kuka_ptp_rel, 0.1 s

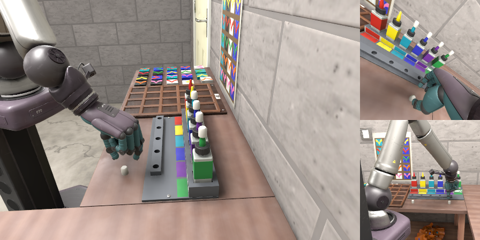R joints 23 27 -4 112 68 27 -100, 515 -130 45, 0 1 -100, 97 25 1, 20, tips 15 23 125, 15 71 126, 6 44 74, -10 40 66, -21 39 60. Torso joints 595. Base. Camera 797 -510 370, -32 82 -47, 94 34 -4

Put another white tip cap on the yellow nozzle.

PTP_REL {A1 0.20, A2 0.10, A3 0.13, A4 0.10, A5 0.34, A6 -0.06, A7 -0.50}
GRIP(19.4)
